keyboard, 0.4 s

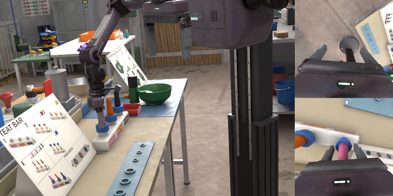R -240 531 1513, 1 100 0, 10 0 -99, 63. L 37 157 913, 0 100 0, -64 0 77, 110. Base. Camera 639, -3 28 96, 100 9 0

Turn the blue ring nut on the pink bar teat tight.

R> q47
